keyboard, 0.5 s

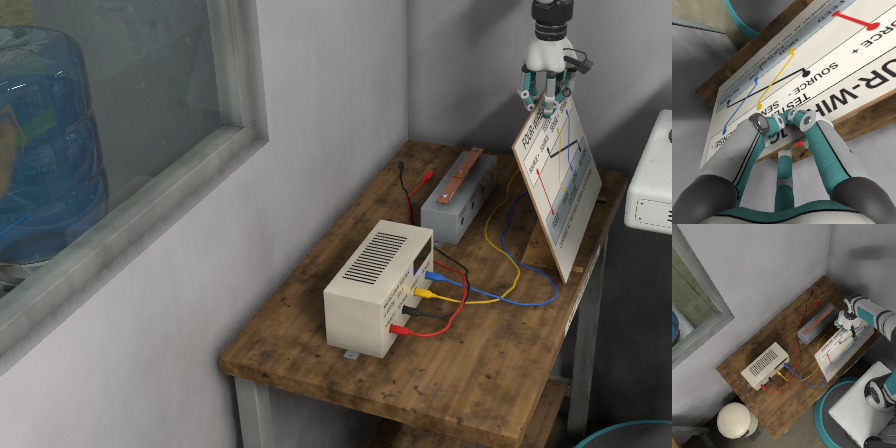R 380 797 1753, 1 100 0, -92 1 39, 13, tips 0 -7 147, 11 -4 149, 10 16 147, -10 16 147, -11 -4 148. Base. Camera 1069, -2 51 86, 100 5 0

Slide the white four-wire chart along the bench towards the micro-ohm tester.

> a9 f1 s22 e1 x13 index 2 0 0 little -2 0 1
